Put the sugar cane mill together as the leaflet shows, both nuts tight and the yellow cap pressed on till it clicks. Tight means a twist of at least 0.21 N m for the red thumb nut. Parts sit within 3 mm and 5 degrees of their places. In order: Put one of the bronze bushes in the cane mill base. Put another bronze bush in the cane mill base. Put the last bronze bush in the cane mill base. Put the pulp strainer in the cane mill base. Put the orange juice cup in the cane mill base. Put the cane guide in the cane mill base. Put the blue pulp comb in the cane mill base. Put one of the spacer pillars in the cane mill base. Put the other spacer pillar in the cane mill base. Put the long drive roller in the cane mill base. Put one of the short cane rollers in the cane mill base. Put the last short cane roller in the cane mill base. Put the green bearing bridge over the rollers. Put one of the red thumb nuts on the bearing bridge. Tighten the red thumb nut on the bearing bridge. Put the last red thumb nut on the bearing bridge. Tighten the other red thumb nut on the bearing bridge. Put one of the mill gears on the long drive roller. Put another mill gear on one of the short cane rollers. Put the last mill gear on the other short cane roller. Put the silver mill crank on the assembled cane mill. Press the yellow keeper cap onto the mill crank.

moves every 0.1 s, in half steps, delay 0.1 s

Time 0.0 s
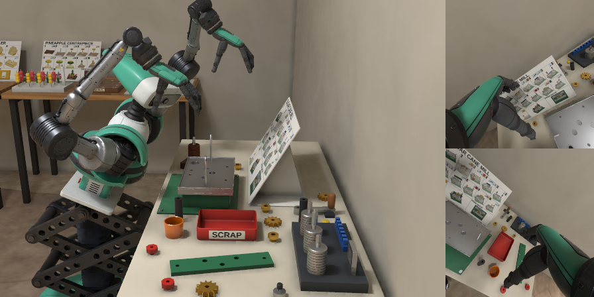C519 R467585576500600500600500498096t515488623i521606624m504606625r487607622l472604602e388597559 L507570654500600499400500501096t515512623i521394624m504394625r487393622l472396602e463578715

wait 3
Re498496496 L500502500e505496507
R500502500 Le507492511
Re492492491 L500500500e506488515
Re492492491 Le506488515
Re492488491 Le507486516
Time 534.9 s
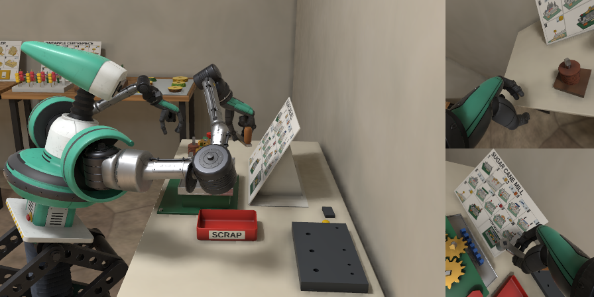C519 R510614610503600500593497536012t515532624i523560625m506560625r490543555l478542550e494606526 L448644726500600500414500449038t516480624i524427626m506427625r490460566l478460559e350631706

R429480545499540502500e490416572
R429480545500540500500e474398567
R435482542500540500500e462392559
R453502529500530500500e467422537
R473522517500516500500e479458519
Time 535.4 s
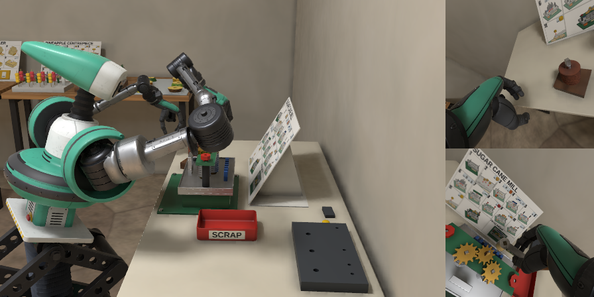C519 R493609621504600498600496502012t515532624i523560625m506560625r490543555l478542550e490584542 L448644726500600500414500449038t516480624i524427626m506427625r490460566l478460559e350631706

R489526507500506500500e491482505
R496516502e494488498
R497506500502502501500e496492499
hold
hold
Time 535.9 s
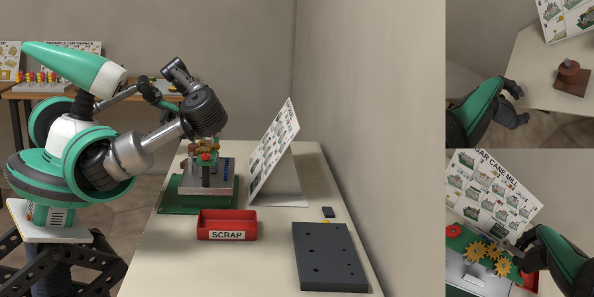C519 R490614623504600498600496494012t515532624i523560625m506560625r490543555l478542550e487577544 L448644726500600500414500449038t516480624i524427626m506427625r490460566l478460559e350631706

hold
hold
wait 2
R501504498496498502500
R503510497492496504500e497494497
R503508497
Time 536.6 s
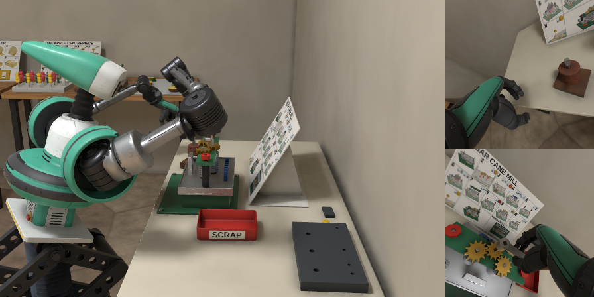C519 R490614623503600497600497495012t515532624i523560625m506560625r490543555l478542550e487578544 L448644726500600500414500449038t516480624i524427626m506427625r490460566l478460559e350631706

R501502498
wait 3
R500502500
R498506499e495492496
R498508499e492486494
R498508499e491484495
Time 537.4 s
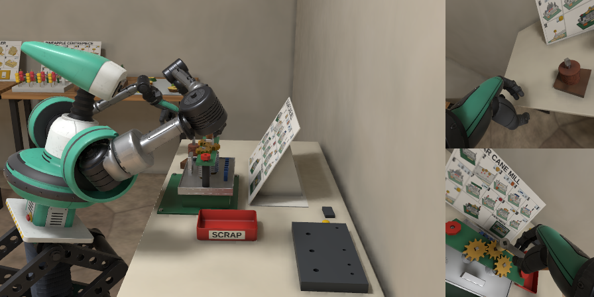C519 R490616623502600495600498496012t515532624i523560625m506560625r490543555l478542550e486576544 L448644726500600500414500449038t516480624i524427626m506427625r490460566l478460559e350631706

R500508500e493488496
R500508500e494490498
R500506500e497494497
hold
hold
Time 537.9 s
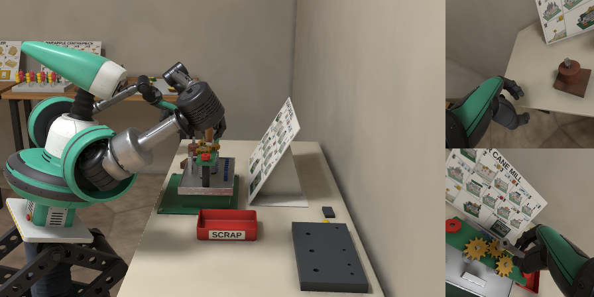C519 R490618623502600495600498496012t515532624i523560625m506560625r490543555l478542550e485573543 L448644726500600500414500449038t516480624i524427626m506427625r490460566l478460559e350631706

hold
R500500500499500502500
R500502500e493490499
Re488484498
R498502499
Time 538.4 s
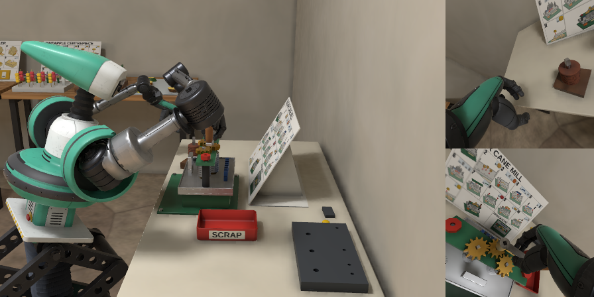C519 R490619623501600494600499496012t515532624i523560625m506560625r490543555l478542550e484573543 L448644726500600500414500449038t516480624i524427626m506427625r490460566l478460559e350631706

hold
R499502502
R499500502
R497500500
hold
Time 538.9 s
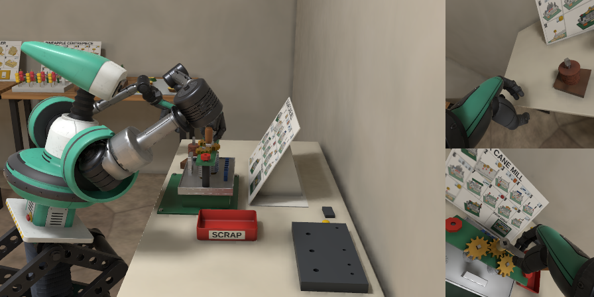C519 R490619623501600494600499496012t515532624i523560625m506560625r490543555l478542550e483572543 L448644726500600500414500449038t516480624i524427626m506427625r490460566l478460559e350631706

R500500497
R501504498
R500508500e498498499
R500506500e497496500
hold
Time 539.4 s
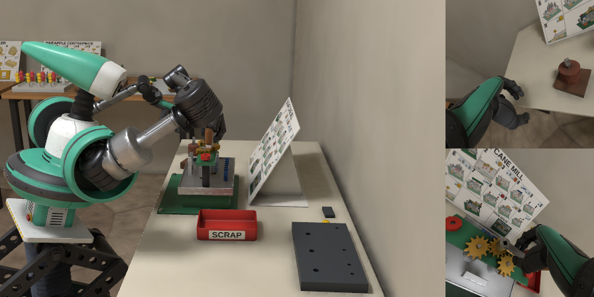C519 R490620623501600494600499496012t515532624i523560625m506560625r490543555l478542550e483572543 L448644726500600500414500449038t516480624i524427626m506427625r490460566l478460559e350631706

hold
hold
R500508500500498500500
R500518500500496500500
R500520500
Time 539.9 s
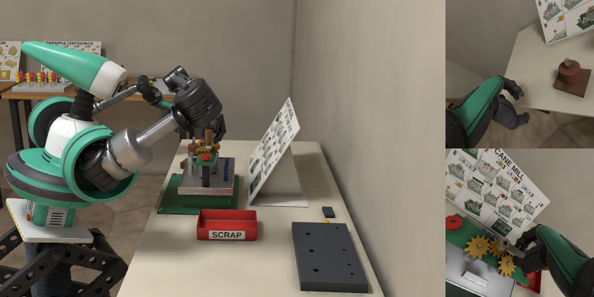C519 R490621623501600494600499497012t515532624i523560625m506560625r490543555l478542550e483572543 L448644726500600500414500449038t516480624i524427626m506427625r490460566l478460559e350631706

R500514500
R500508500
hold
hold
hold
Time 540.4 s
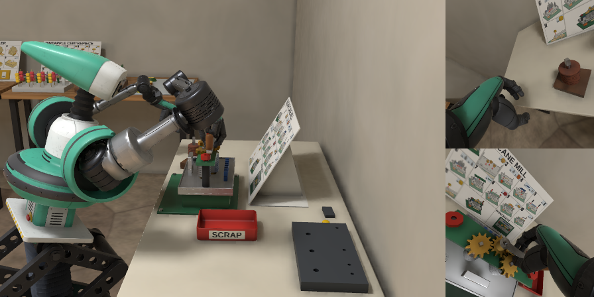C519 R490624623501600494600499498012t515532624i523560625m506560625r490543555l478542550e484573543 L448644726500600500414500449038t516480624i524427626m506427625r490460566l478460559e350631706

Rt501517495i499492498m500492497
Rt500507498i500497499m500497499
Rt500499500i500501500m500501500
hold
Rt500498500i500502500m500501500
Rt500498500i500502500m500502500
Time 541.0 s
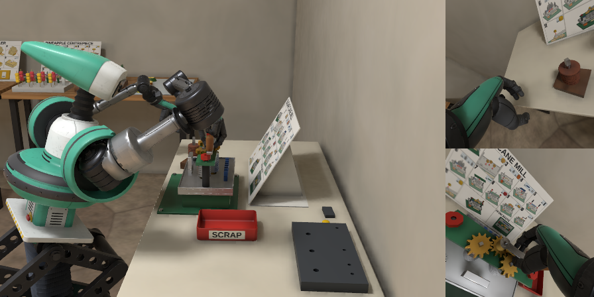C519 R490624623501600494600499498016t515531624i523562625m506562626r490543555l478542550e484573543 L448644726500600500414500449038t516480624i524427626m506427625r490460566l478460559e350631706

Rt500497500i500503500m500503500
Rt500496500i500502500m500502499
hold
Rt500496500
hold
hold
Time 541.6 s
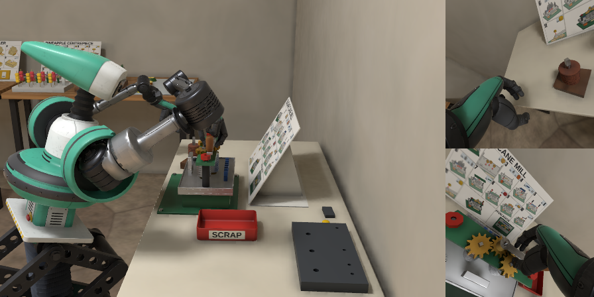C519 R490624623501600494600499498021t515529624i523565625m506564625r490543555l478542550e484573543 L448644726500600500414500449038t516480624i524427626m506427625r490460566l478460559e350631706

R498500499t500497501
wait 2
R500490500
R498478499
R498460499t500501500m500501500r500499502l500499501
R498448499r500498504l500499503
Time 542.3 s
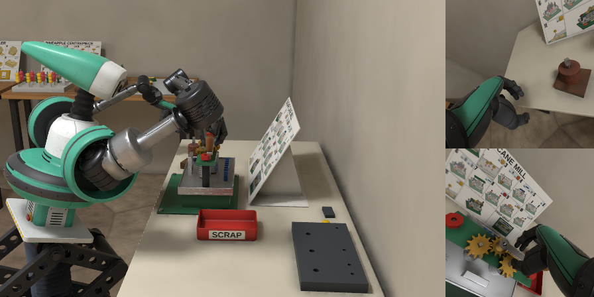C519 R490622623501600494600499498024t515526624i523565625m506564625r490543555l478542550e484573542 L448644726500600500414500449038t516480624i524427626m506427625r490460566l478460559e350631706

R500440500t500502500i500501500r500497505l501498506e484478497
R500440500m500501500r500499506l500499504
R498460499r500499504
R498482499l500500502
Rr500500502
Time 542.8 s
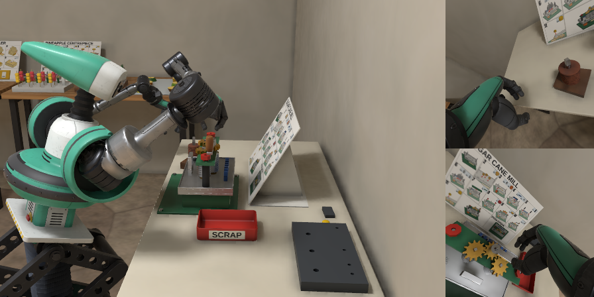C519 R490610623501600494600499497023t515528624i523566625m506566625r490541562l478540556e481568542 L448644726500600500414500449038t516480624i524427626m506427625r490460566l478460559e350631706

Rr500500502
Rr500500502l501500502
Rr500500502
hold
R518500491500494500500t500495500i500505500m500505500l500499501
R557500472502480501500t500491500i500510500m500510500
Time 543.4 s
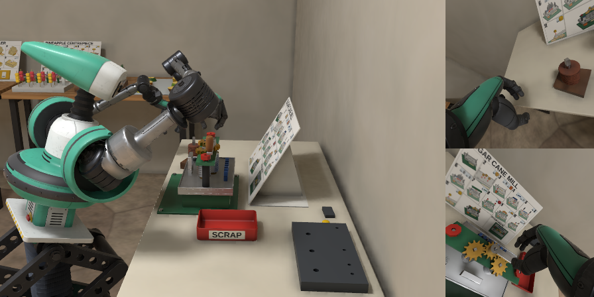C519 R490609623501600494600499498023t515528624i523566625m506566625r490540566l479540559e481568542 L448644726500600500414500449038t516480624i524427626m506427625r490460566l478460559e350631706

R591502453502468501500
R605502441502464501500i500505500m500505500e516548405
R604502443503464500500e508546411
R602500444503464500500t500499500e505550419
R601500446503464500500e501550429
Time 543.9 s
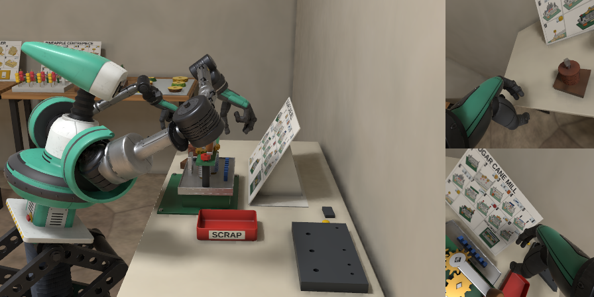C519 R512610611501600496597500525041t515519624i523575625m506575625r490540566l478539559e484578524 L448644726500600500414500449038t516480624i524427626m506427625r490460566l478460559e350631706

R602504444503464500500e500548443
R602502444503464500500e497538453
R604502443503462500500
R602500444503462500500
R602502444503464500500
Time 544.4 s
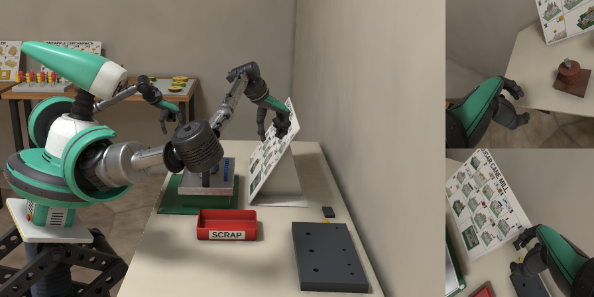C519 R538611597501600498584500554042t515518624i523575625m506575625r490540566l478539559e484588511 L448644726500600500414500449038t516480624i524427626m506427625r490460566l478460559e350631706

R602502444503464500500
R602502444503464500500
R597506448501464498500
R591514453501468498500e519500544
R578530458501472498500
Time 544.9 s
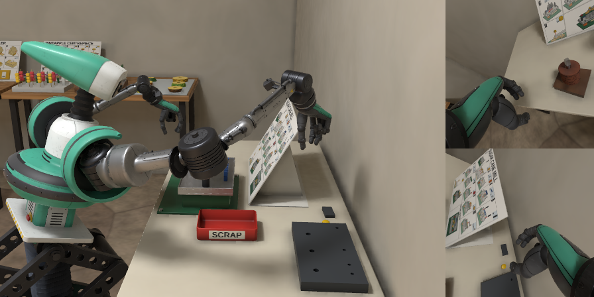C519 R563612583500600500564500577042t515518624i523575625m506575625r490540566l478539559e487593513 L448644726500600500414500449038t516480624i524427626m506427625r490460566l478460559e350631706

R563546467501478498500
R546564476501484498500
R528584484501490498500
R515600491
R505610497
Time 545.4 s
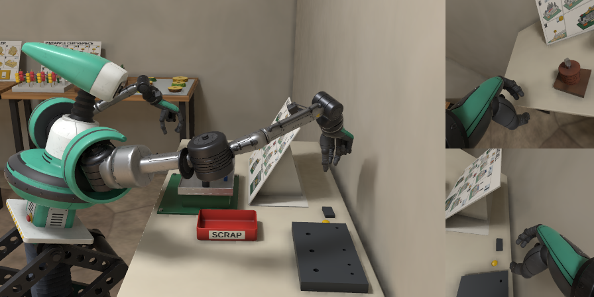C519 R575627576500600501551500586042t515518624i523575625m506575625r490540566l478539559e491598521 L448644726500600500414500449038t516480624i524427626m506427625r490460566l478460559e350631706

R501614498e497534475
R501616498e498536480
R500606500e499534489
R497598500e501536493
R500566500
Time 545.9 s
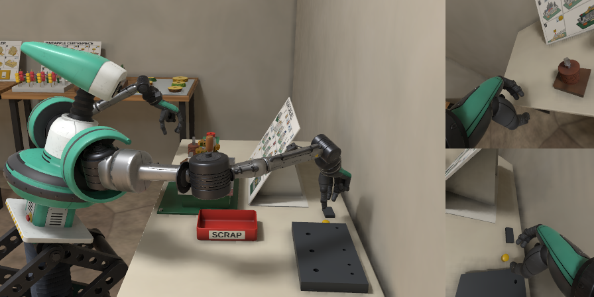C519 R575655576500600500551500586042t515518625i523575625m506575625r490540566l478539559e491608516 L448644726500600500414500449038t516480624i524427626m506427625r490460566l478460559e350631706

R498540499
R500514500
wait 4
R500500500
hold
hold
hold
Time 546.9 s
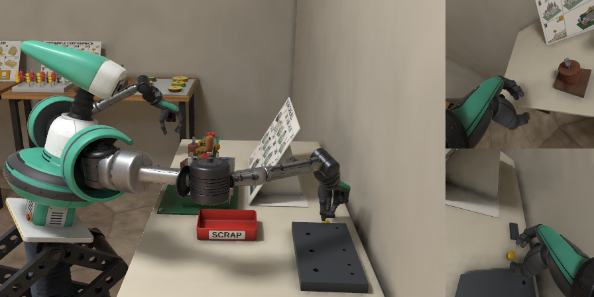C519 R575663576500600501551499586042t515518625i523575625m506575625r490540566l478539559e491611515 L448644726500600500414500449038t516480624i524427626m506427625r490460566l478460559e350631706

R499514502497500500500t500501500
R499530502t500506499i500497500m500498500r500500499
R499540502t500503500i500498500r499500500
R500536500t500504500i500498500r499500500
R500522500t500509498i500495499m500495499r500500498l501501498
R500510497t499496500i500499500m500499500r501500500l501500500
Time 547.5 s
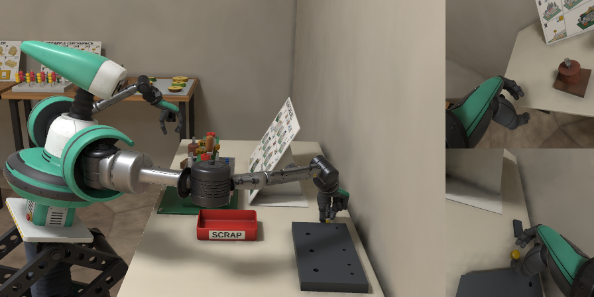C519 R575669577500600499551501586034t516524624i523573625m506573625r490540566l478539559e491613516 L448644726500600500414500449038t516480624i524427626m506427625r490460566l478460559e350630706

hold
Rt498490502
Rt498490501l500500501
Rt499497501i500498500m500498500
Rt500504500i500495500m500496500
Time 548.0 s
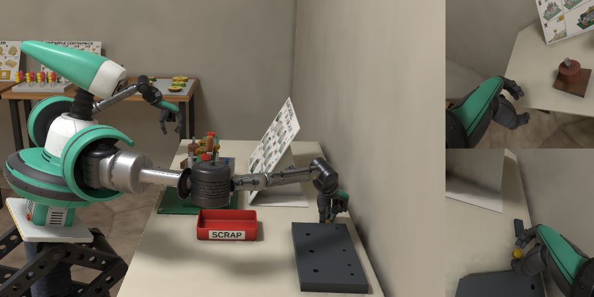C519 R575670577500600499551501586034t515523624i523572625m506572625r491540566l479539559e491614517 L448644726500600500414500449038t516480624i524427626m506427625r490460566l478460559e350631706

Rm500496500
Rt500505500i500495500m500496500
Rt500504500i500495500m500496500
Rt499504500i500495500m500496500
Rt499504500i500495500m500496500
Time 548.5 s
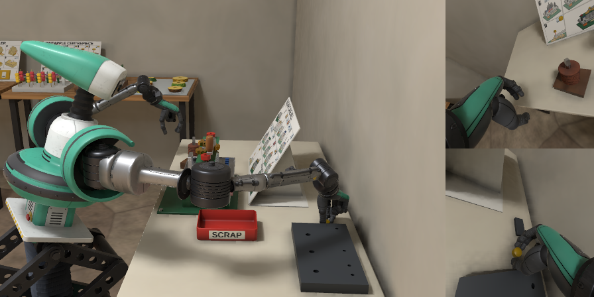C519 R575670576500600499551501586023t515528624i523565625m506567625r491540566l479539560e491614516 L448644726500600500414500449038t516480624i524427626m506427625r490460566l478460559e350631706

Rt500504500i500495500m500496500
Rt500499500i500497500m500496500
Rt500499500i500500499m500496501
Rt500503499i500497499m499500500
Rt501509498i500496499m500499499r499500499l500500499
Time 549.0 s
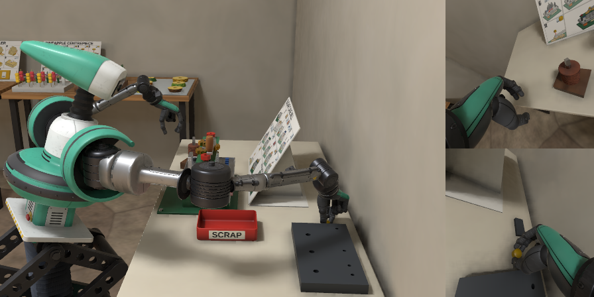C519 R575670576500600499551500586017t515529625i524561626m506561625r491540566l479539560e491614516 L448644726500600500414500449038t516480624i524427626m506427625r490460566l478460559e350630706

R500500500t501513497i499494499m500498498r499500497l500500497
Rt501510498i499495499l501500497
Ri499494498m500496498r500500497
Rr500500497l501501497
hold
